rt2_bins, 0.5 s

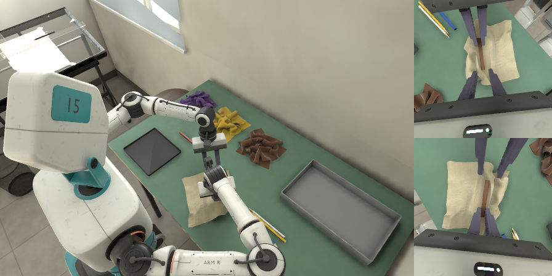R 406 -133 56, 15 19 -97, 83 -56 2, 13. L 467 -44 88, -15 -23 -96, -83 55 0, 34. Base. Camera 82 -532 1025, 40 52 -76, 74 -67 -7

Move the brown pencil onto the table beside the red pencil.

0 128 128 128 128 128 128 234 121 116 102 128 128 128 193 128 128 128
